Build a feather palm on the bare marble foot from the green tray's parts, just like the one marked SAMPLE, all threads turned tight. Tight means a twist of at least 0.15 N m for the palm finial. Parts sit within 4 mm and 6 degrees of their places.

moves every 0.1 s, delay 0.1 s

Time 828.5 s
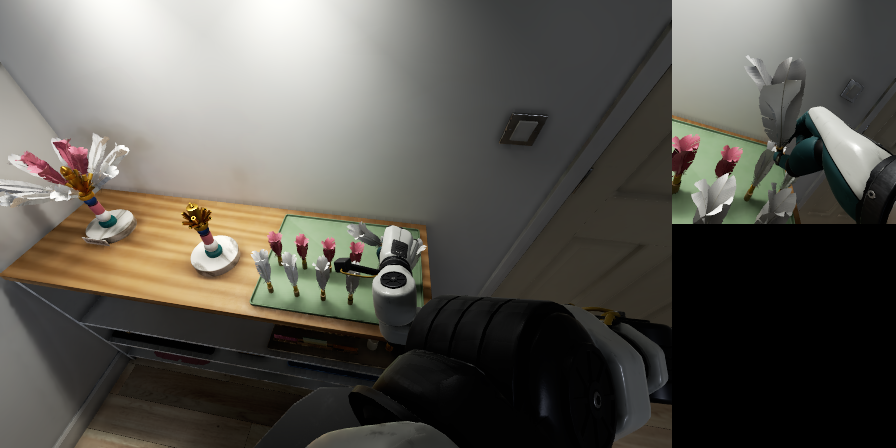C546 R531632361497582557529446579000t515535624i517556625m507545562r490542556l478542551e598599282 E454546

R466492505500483491500
R466493505499483491500
R465494506499483491500
R465495506500482491500
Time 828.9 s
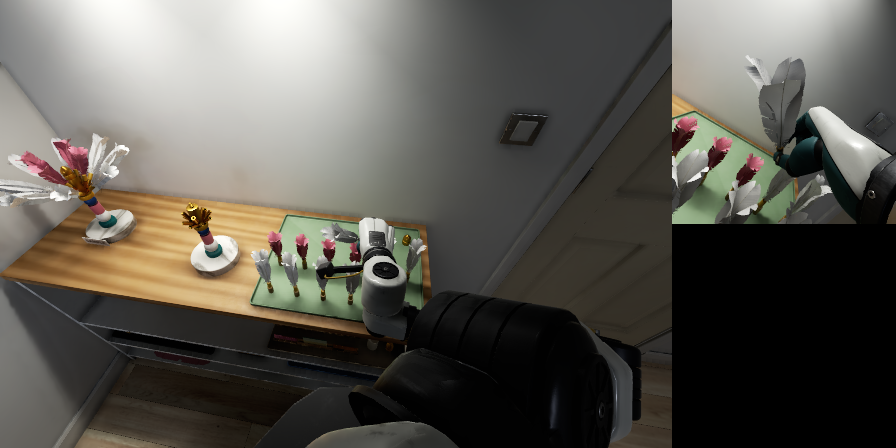C546 R518629363495583555502445584000t515535624i517556625m507545562r490542556l478542551e592608281 E454546

R466496506500482492500
R466496505500482492500
R466497505500482492500
R468498505500484492500
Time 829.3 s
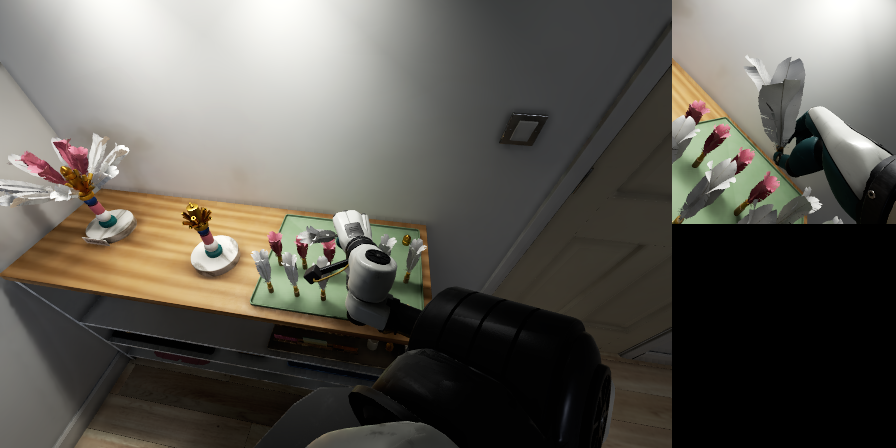C546 R504628366491584553474447580000t515535624i517556625m507545562r490542556l478542551e583617281 E454546

R479498503500489495500
hold
hold
hold
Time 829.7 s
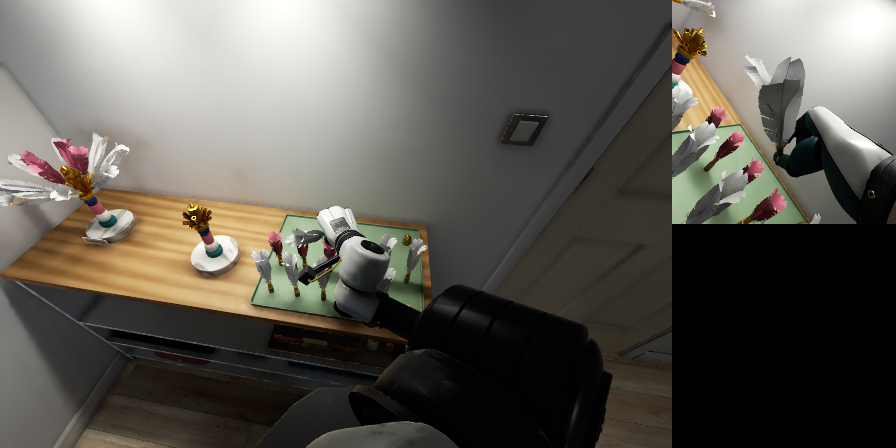C546 R500628366489585552464448577000t515535624i517556625m507545562r490542556l478542551e580619281 E454546

hold
hold
R498500499
hold
hold
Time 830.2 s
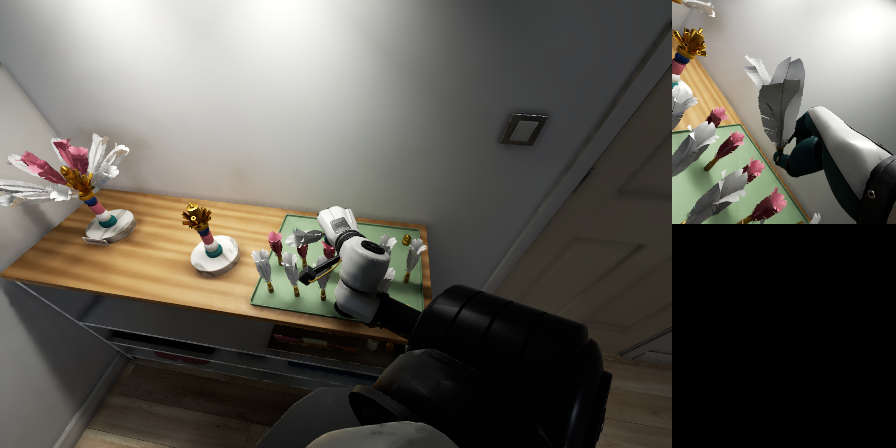C546 R500628366489585552464448577000t515535624i517556625m507545562r490542556l478542551e580619281 E454546

hold
R485498502500493496500
R473498504500486493500
R466498505501483493500
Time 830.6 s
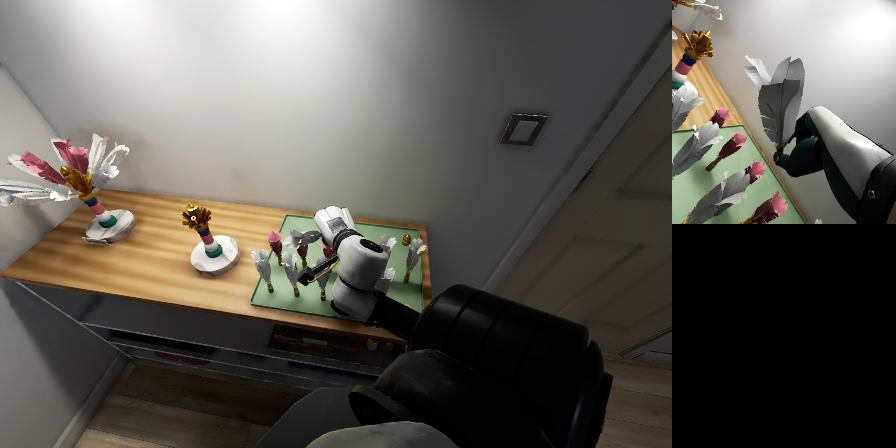C546 R493628367488585551451450572000t515535624i517556625m507545562r490542556l478542551e574622282 E454546

R466499505501482493500
R466500505501482493500
R467500505501482492500
R468500505501482492500
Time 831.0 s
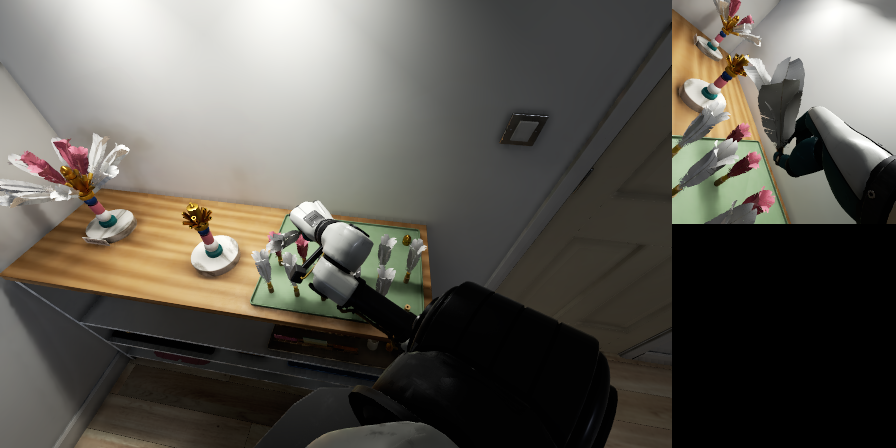C546 R481628369485586549432455558000t515535624i517556625m507545562r490542556l478542551e562628285 E454546

R468499505501481493500
R468500504501481493500
R468500504501482493500
R468501504501482493500
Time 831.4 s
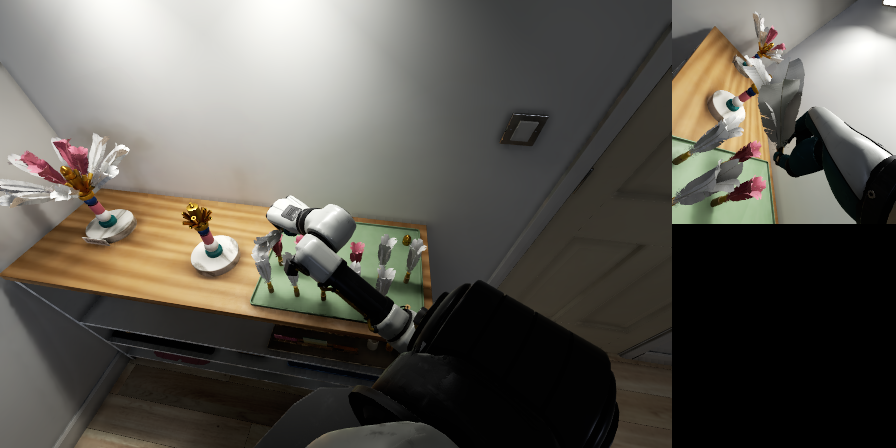C546 R466629372481587545413464534000t515535624i517556625m507545562r490542556l478542551e549629292 E454546

R468501504501482493500t503510497i501491497r500501500
R469501504501482493500
R469500504501482493500
R470500504501482494500
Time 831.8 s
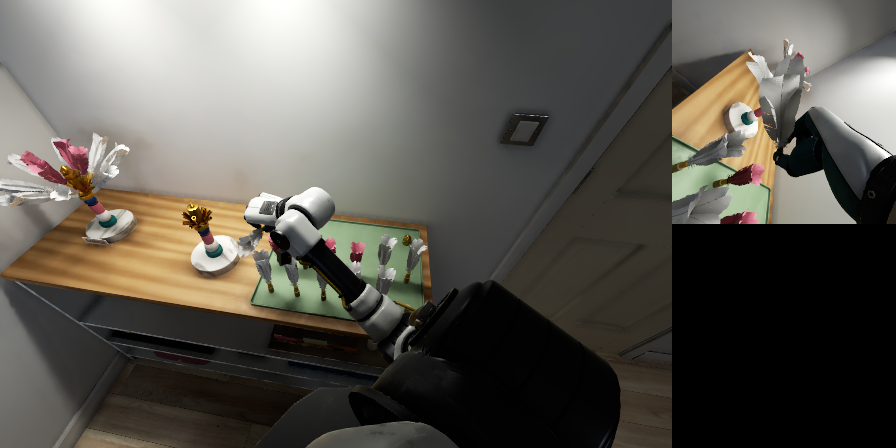C546 R455630373479589542405472513000t516536624i516557625m507545562r490543556l478542551e535628299 E454546

R470500504501481494500
R471501503502482494500
R470500503502482494500
R471500502501482493500
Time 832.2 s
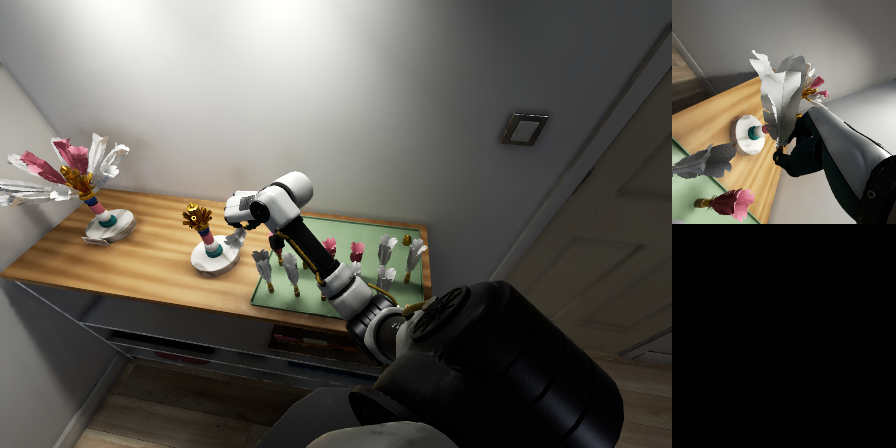C546 R443631375477590538403480487000t516536624i516557625m507545562r490543556l478542551e521624305 E454546

R471500503501482493500
R472500503501482494500
R472500503501482494500
R473499502502482494500
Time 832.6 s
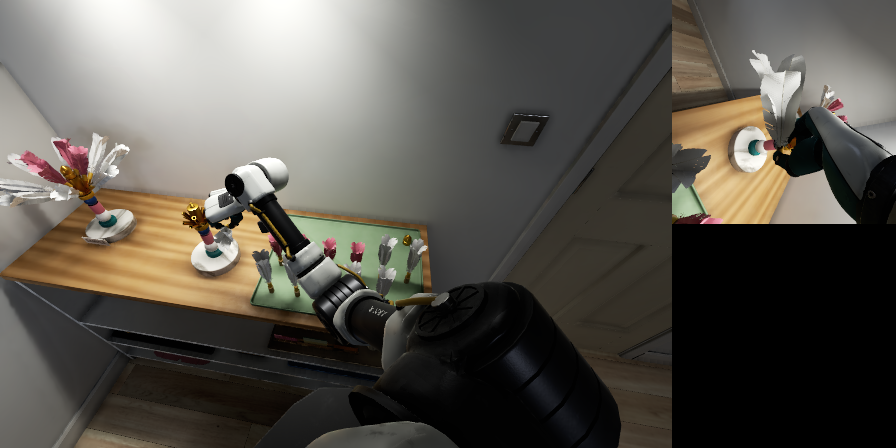C546 R429632377476592532409491458000t516536624i516557625m507545562r490543556l478542551e506615312 E454546

R473499501502482494500
R476499501501483495500
R479498500501485496500
R485498499501489497500t501510497
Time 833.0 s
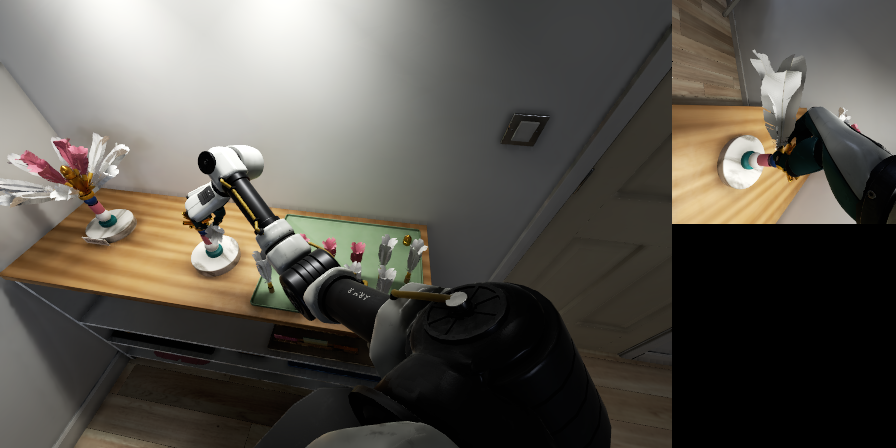C546 R420632377476593528421498438000t516536624i516557625m507545562r490543556l478542551e493603317 E454546

R490498499501493498500
hold
R499498498500499499500
hold
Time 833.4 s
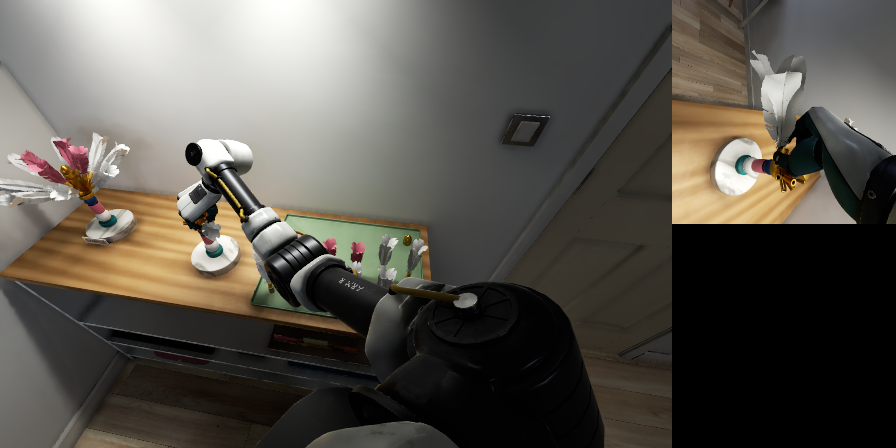C546 R418632377476593527424499435000t516536624i516557625m507545562r490543556l478542551e490599318 E454546

hold
R500498499
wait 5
R502497497
hold
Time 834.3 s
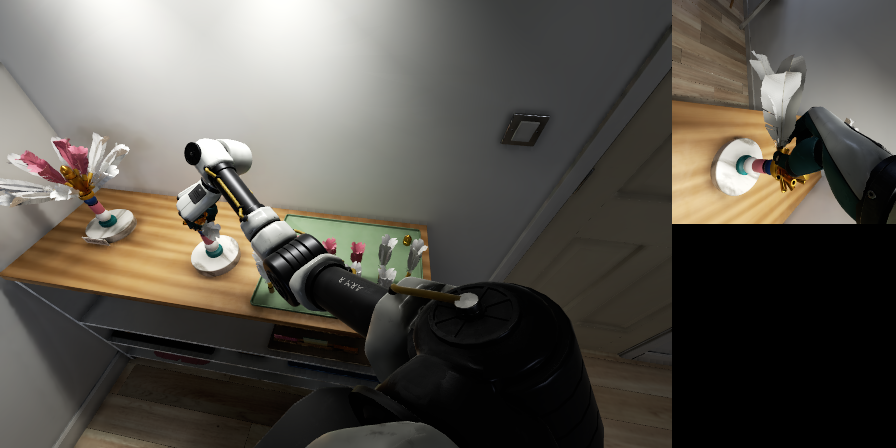C546 R418632377476593527424499435000t516536624i516557625m507545562r490543556l478542551e490599318 E454546

hold
hold
hold
R499499499501501500500t500510497
R497499500501502500500
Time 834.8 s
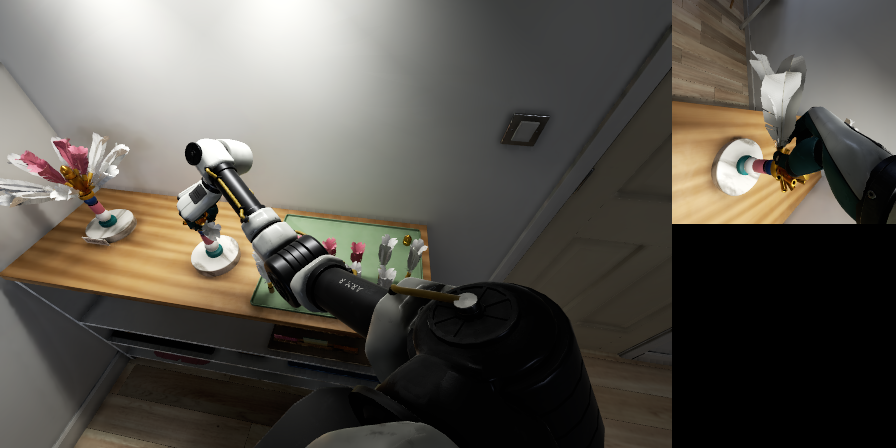C546 R419632377476593527424500435000t516536624i516557625m507545562r490543556l478542551e490599318 E454546

R496500500500502500500
R497500500500502500500
R498500500
R498500500
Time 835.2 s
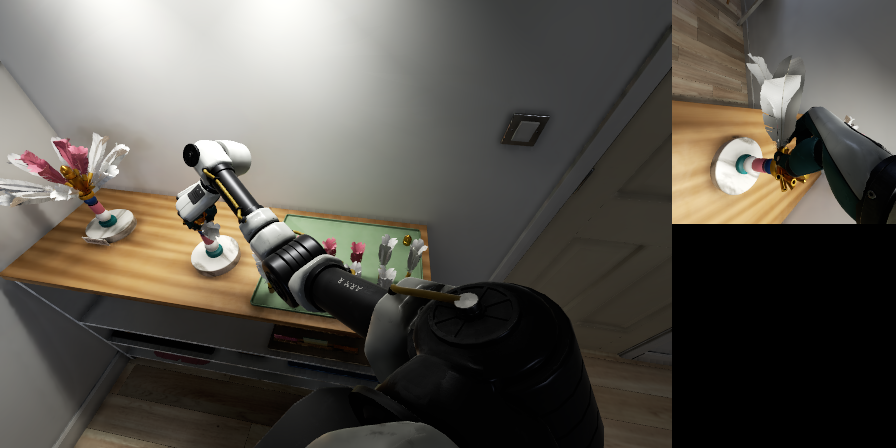C546 R417633378477593528422500437000t515536624i516557625m507545562r490543556l478542551e489599318 E454546

R498500500
R498500501
R498500502
R498501502
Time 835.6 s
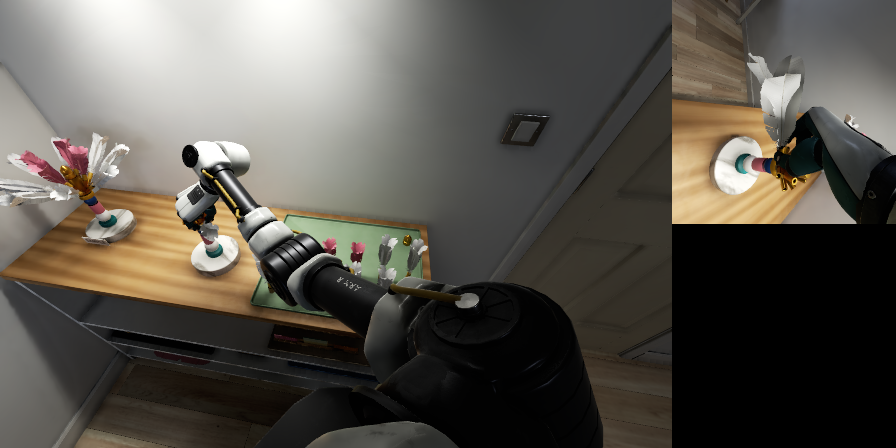C546 R416634379477593528422500437000t515536624i516557625m507545562r490543556l478542551e488597318 E454546

R498501502
R497501502
R497501502
R497501501
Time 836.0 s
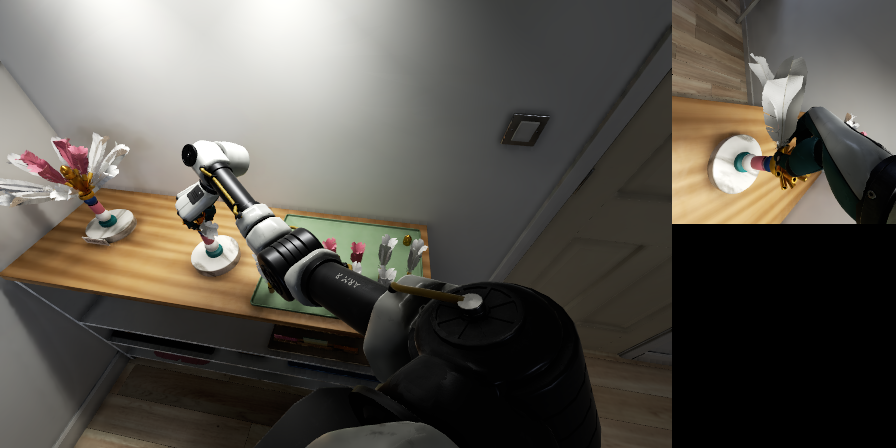C546 R415635380477593528422500437000t515536624i516557625m507545562r490543556l478542551e487595319 E454546

R498501501
R498501501
R498500501
R499500500
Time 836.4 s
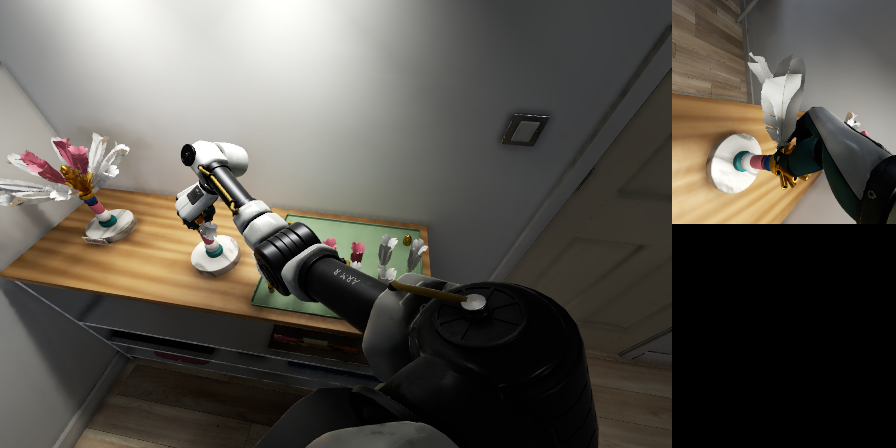C546 R414636382477593528422500437000t515536624i516557625m507545562r490543556l478542551e486592320 E454546

hold
hold
R500498499
hold
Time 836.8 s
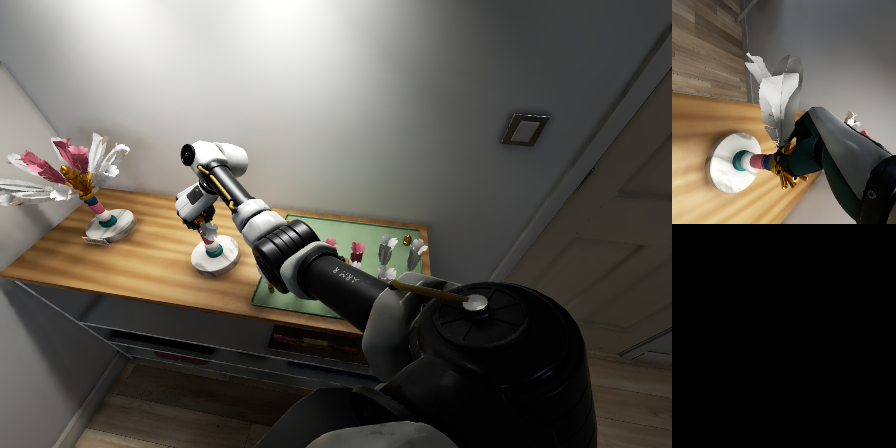C546 R414636382477593528422500437000t515536624i516557625m507545562r490543556l478542551e486592320 E454546

hold
Rt501505498i501494498
R500497498t500501500i500499500
R501494497t500498500i500502500
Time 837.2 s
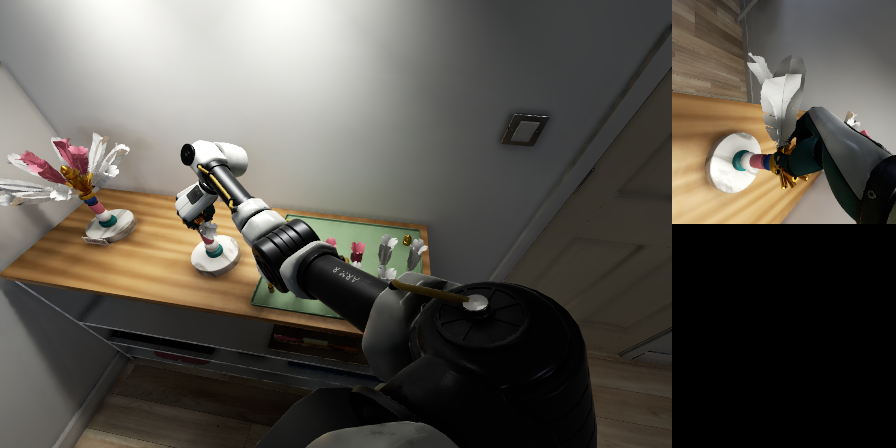C546 R414636382477593528422500437000t515536624i516557625m507545562r490543556l478542551e486592321 E454546

R502491496t500496500i499504500
R505485496500501500500t500492500i499509500m500500502r500499502l500499501
R509480497499502500500t500492500i499509500m500499505l501498503
R516477501496504500500t500495501i499506500m500499508r500498506l501497504
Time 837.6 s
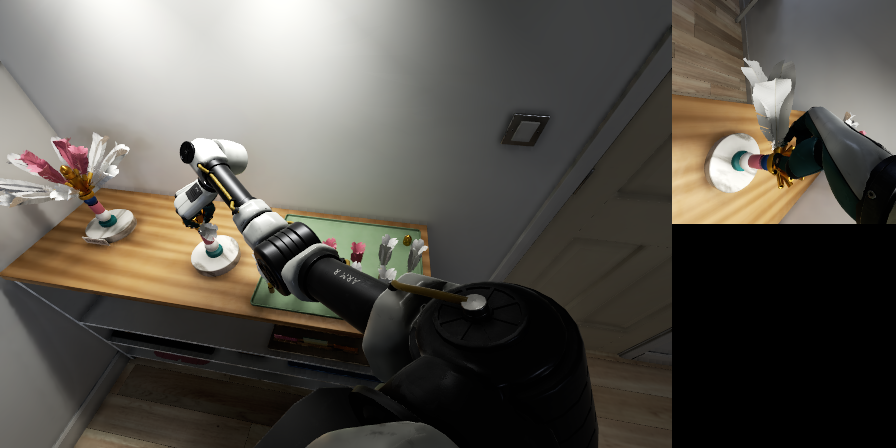C546 R416631381477593528421500438011t515528624i515565626m507544564r490542558l478541552e488594320 E454546

R524478506493507501500m499500505r500499504l501499505
R534484513490511501500m500500503
R543490516488513501500i500499500m500500502r500500502l500500502
R549498516488513501500m500500502r500500502l500500502
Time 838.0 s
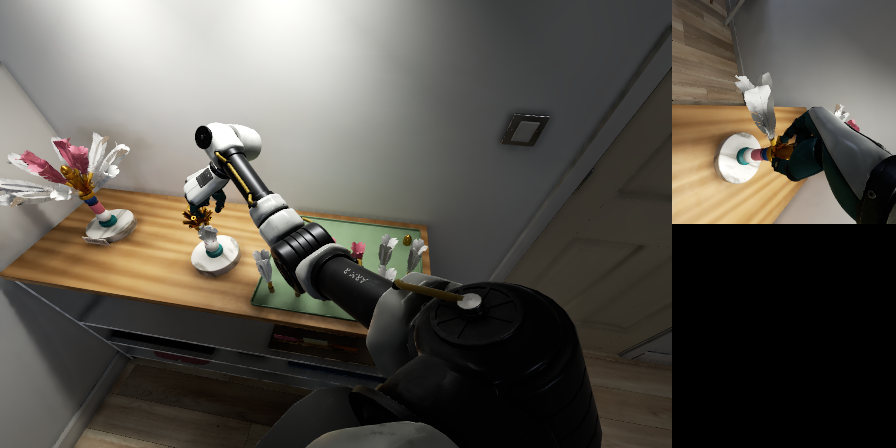C546 R429625386480596519413491451014t514527625i515568625m507544570r490541562l479540557e498597325 E454546

R553505513488513501500m500500502r500500502
R554510510489512501500m500500502r500500502l500500502
R555511508489512500500m500500502r500500502
R555513506489512500500m499500502r500500502
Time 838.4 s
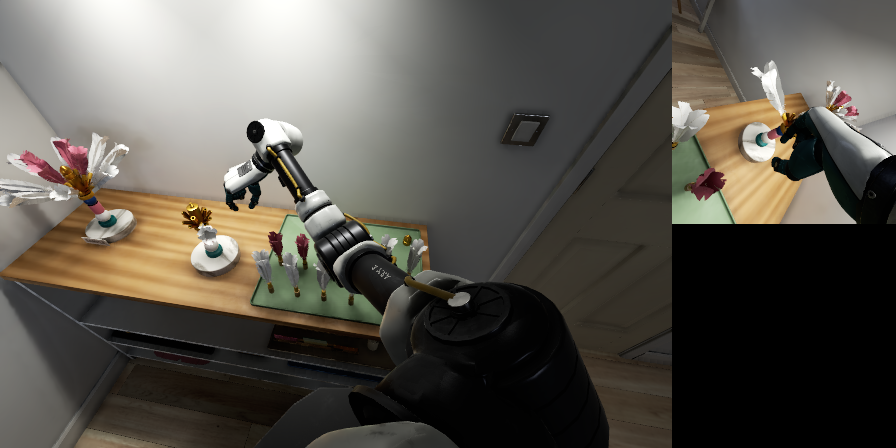C546 R449628390481598508407484467014t514527625i515567626m507543572r490541564l478539559e518602329 E454546

R554515505489512500500m499500502l501500501
R554516505490511500500
R555515504490511500500m500500501
R555515503490511500500
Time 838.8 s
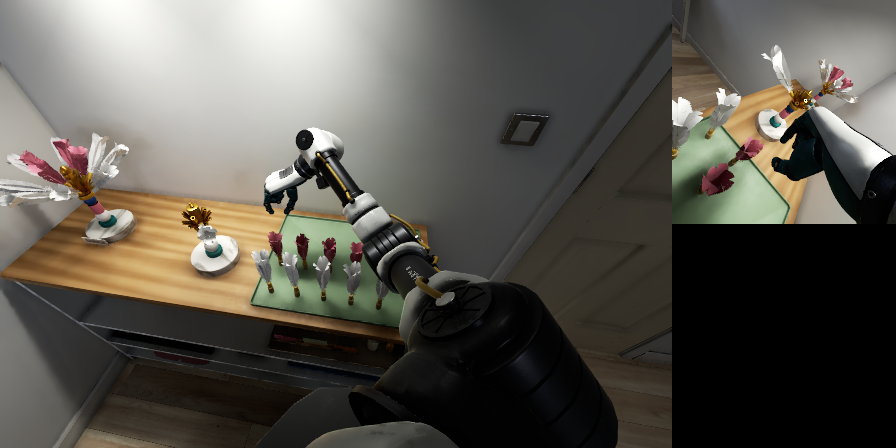C546 R474636393481598495403481488013t514527625i515567626m506543574r490541566l479539560e540603330 E454546

R555516502490512500500
R555516502490512499500
R554515501490512499500
R555515500491512499500
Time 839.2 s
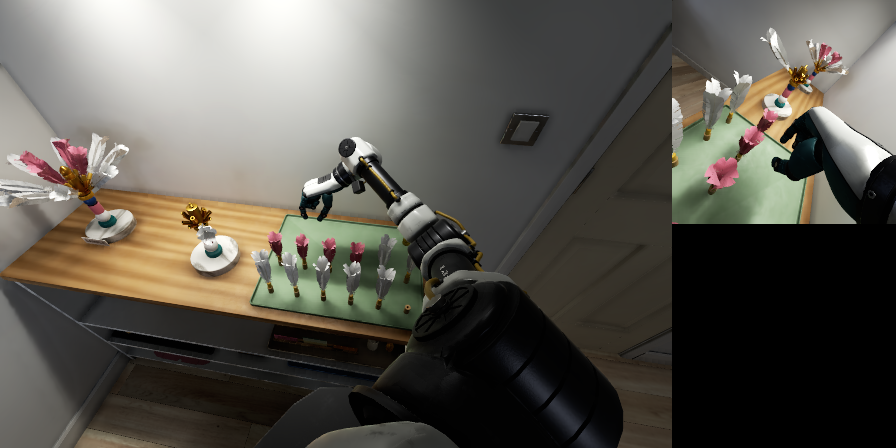C546 R494642394480597485402481505013t514527625i515567626m506543574r490541566l479539560e559598328 E454546

R555515498491512500500
R556515497491512500500
R556515496491513499500
R555515495491513499500
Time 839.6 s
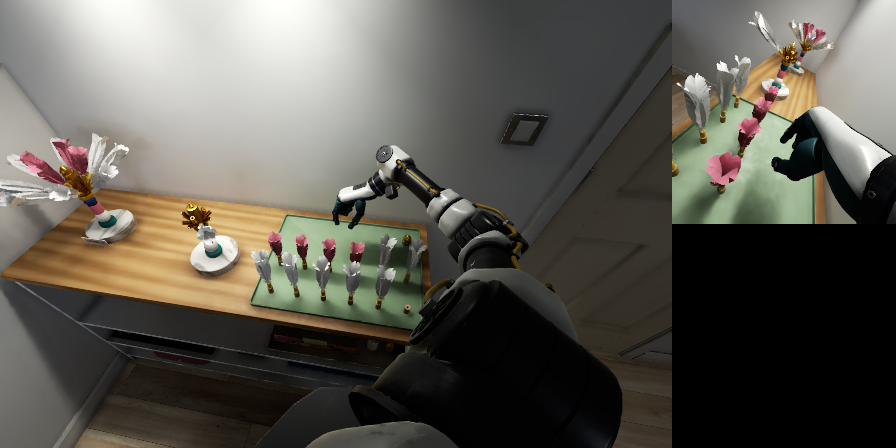C546 R520650393477594475405484528013t514527625i515567626m506543574r490541566l479539560e574590326 E454546

R554515493490513499500
R554515489490513499500
R553515486491514499500
R551515481491514500500
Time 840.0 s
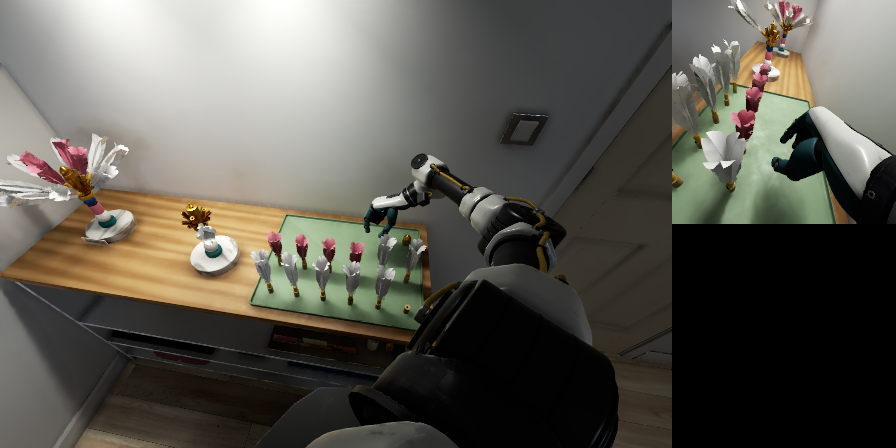C546 R542657389472590467413490547013t514527625i515567626m506543574r490541566l479539560e582583323 E454546

R547515476490514500500
R541515473490513500500
R534513472490512500500
R522509476493508500500
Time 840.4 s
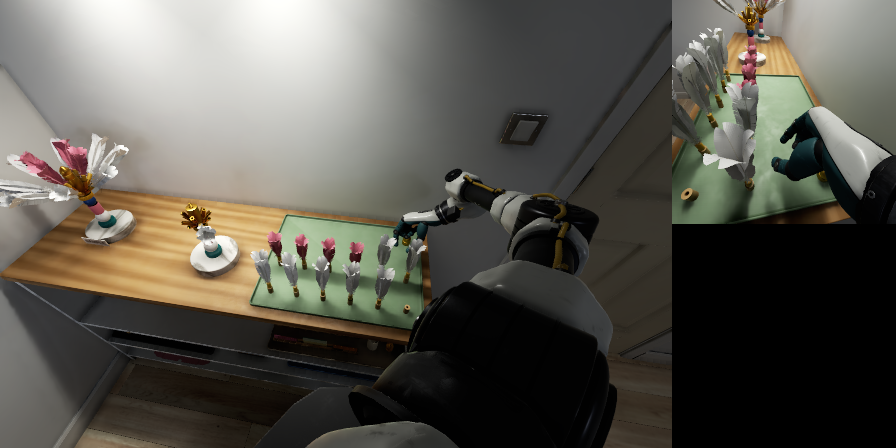C546 R558663381465586462422496563013t514527625i515567626m506543574r490541566l479539560e588579320 E454546

R513506482495505500500
R504501490
R500499495499501500500
hold
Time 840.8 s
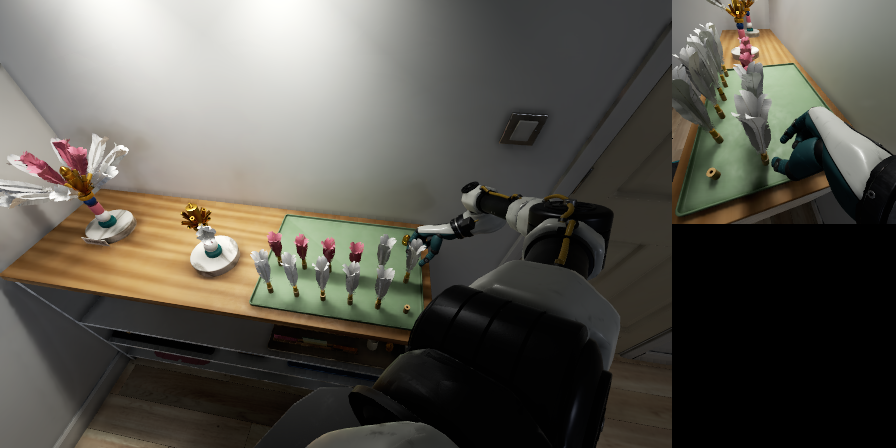C546 R564666375462583459426500568013t514527625i515567626m506543574r490541566l479539560e590577319 E454546

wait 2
R498497499
R498498498t500503499i500498499
R496501496t500502500i500498500
R494505494
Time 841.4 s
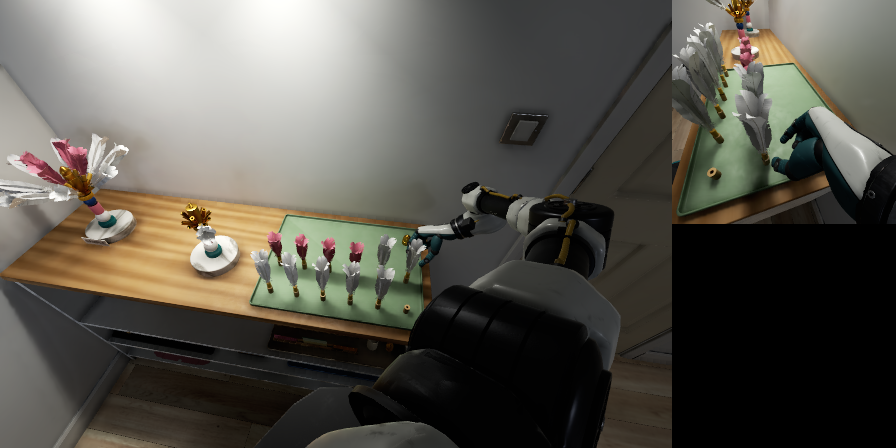C546 R564666375462583459427500568012t515528624i515566625m506543574r490541566l479539560e590578318 E454546

R492510491
R491514489
R490515489
R491513490
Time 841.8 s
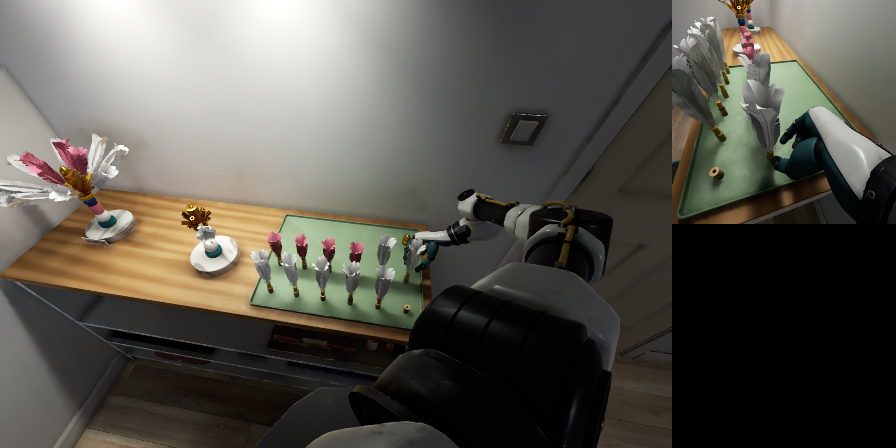C546 R560673371462583459427500568011t515529625i515565626m506543574r490541566l479539560e590582316 E454546

R493509493
R495505495500500500500
R497501497
hold
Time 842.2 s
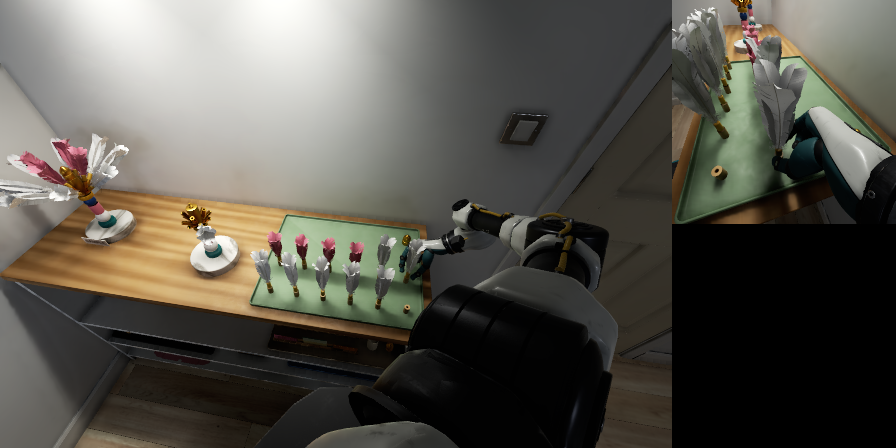C546 R559676369462583459427500568011t515529625i515565626m506543574r490541566l479539560e590585315 E454546

hold
hold
hold
R498497499
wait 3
Rt500506500i500494500
hold
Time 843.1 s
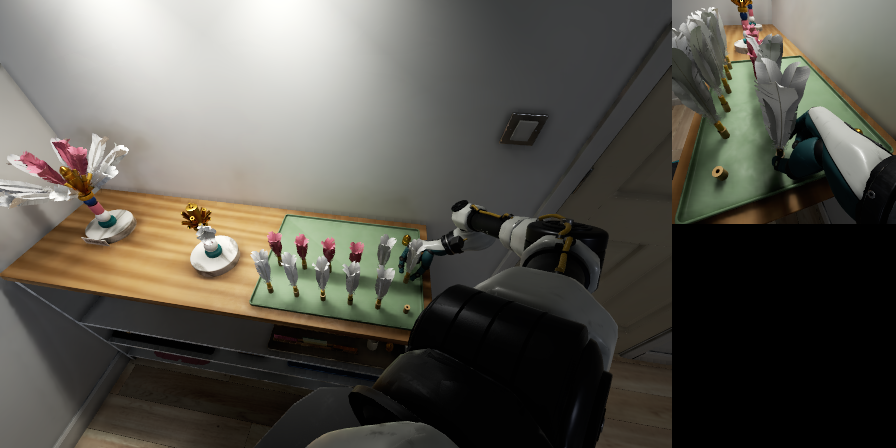C546 R558676369462583459427500568009t515529625i515565626m506543574r490541566l479539560e590584315 E454546

Rt501506500i501494500
Ri501494500
Rt500501499i501494500
Ri501494500
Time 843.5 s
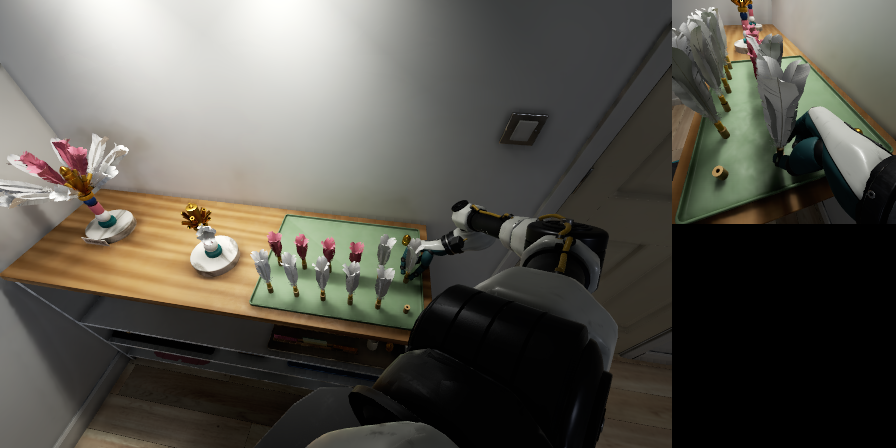C546 R558676369462583459427500568002t515533625i516558626m506543574r490541566l479539560e590584315 E454546

Rt500505499i500497499
Rt501510497i501494497m500500499r500500499l500500499
Rt502515496i502490496m500500497r500500497l500500497
Rt502515496i502488496l501500497
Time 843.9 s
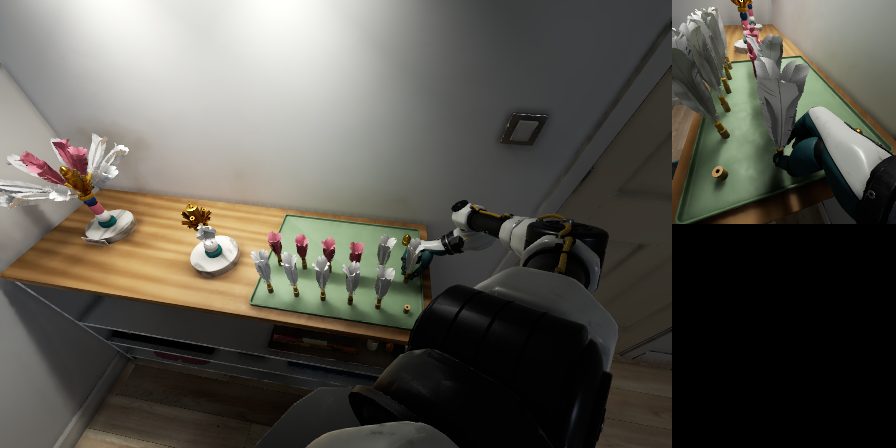C546 R558676369462583459427500568000t515535624i516556626m506543573r490541565l479539559e590584315 E454546

R498496499t502513496i502488496m500500497r500500497
R498494499m500500497r500500497l501501498
R498489500m500500497l500500498
R498484499m500500497r500500497l500500498
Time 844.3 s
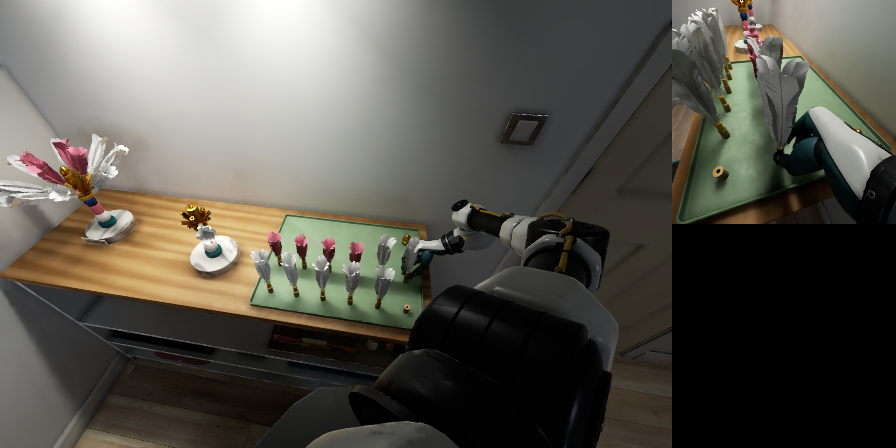C546 R558675369462583459427500568000t515536624i517556626m506543570r490541562l479540556e590582315 E454546

R498477499499499500500i501488495m500500497r500500497l500500498
R498472498498496501500
R497466497497493502500m500500497r500501497l500501498
R496461495495489503500
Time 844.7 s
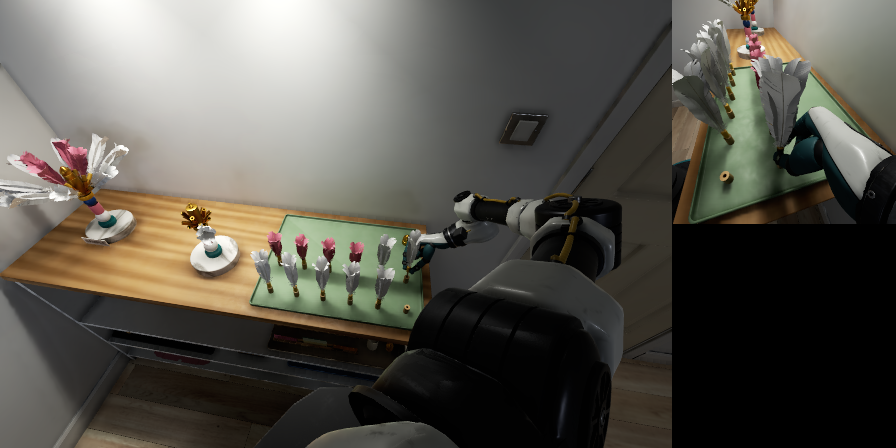C546 R558664369463581455423501564000t515536624i516556625m506544566r490541558l479540553e591571320 E454546

R493458493494485504500
R490457492493483505500m500501498r500501499l500501498
R484458492494483505500
R476458492495483505500
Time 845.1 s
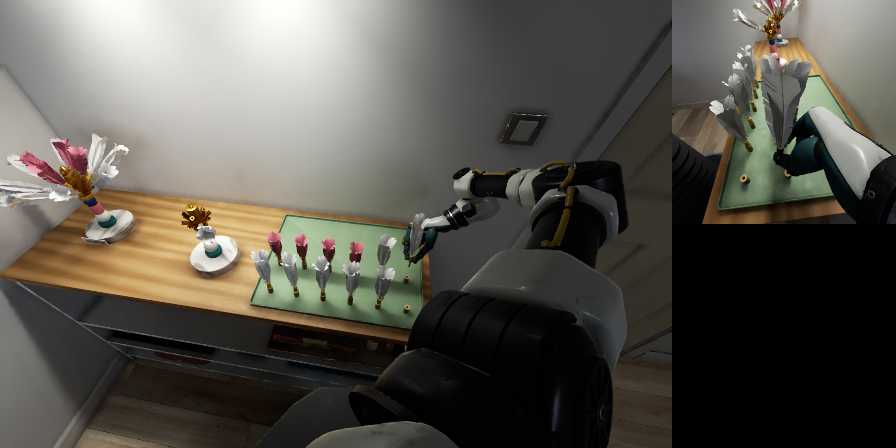C546 R555650367469576442412500548000t515536624i516556625m506544564r490542557l478541552e588562325 E454546

R466461493496483504500m500501499r499501499
R458465495498485503500
R451471498502488502500
R447477500504490501500
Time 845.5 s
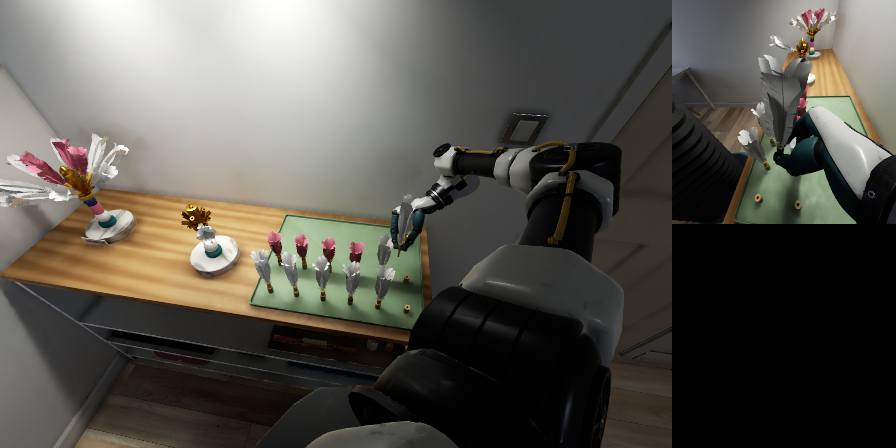C546 R539634365481573434403497525000t515536624i516556625m506545563r490543556l478542551e586559327 E454546

R445482503507493501500
R444485505508495501500
R443486507510496500500
R443488508511497500500
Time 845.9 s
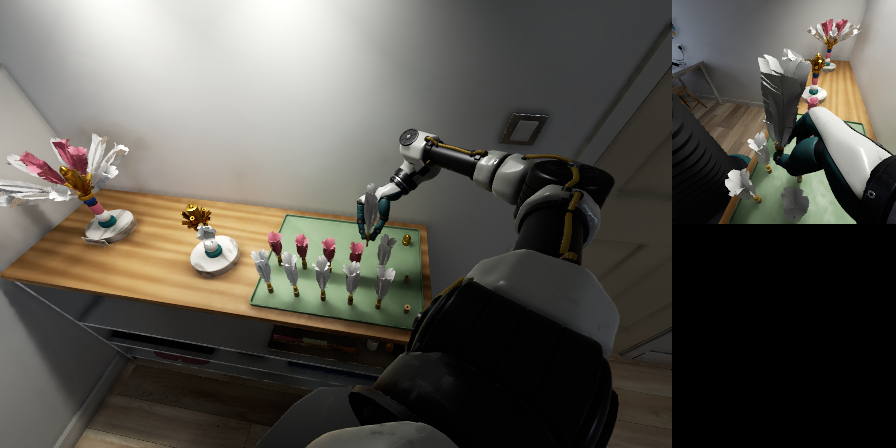C546 R516628367487579440401495515000t515536624i516556625m506546563r490543556l478542551e583574327 E454546

R443488508512498500500
R443489508512499499500
R443489508512499499500
R443490508512500499500
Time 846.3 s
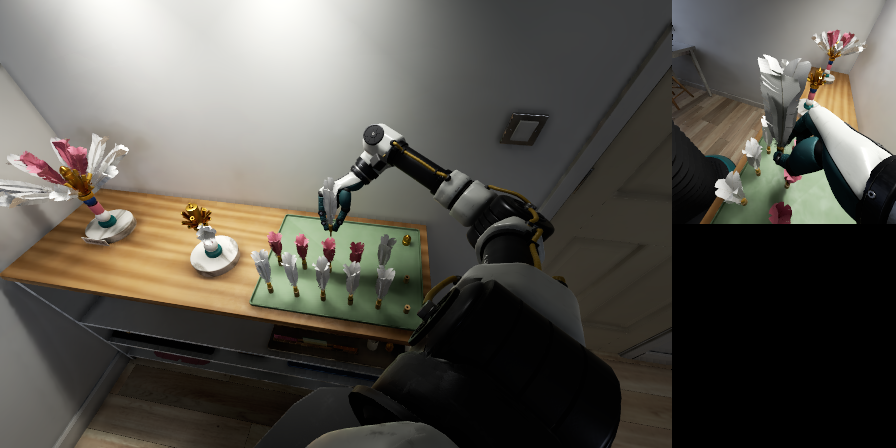C546 R496625371489587452401494511000t515536624i516556625m506546563r490543556l478542551e568592328 E454546

R444491507513500499500
R444491506513500499500
R444490505513500498500
R443490504514500498500
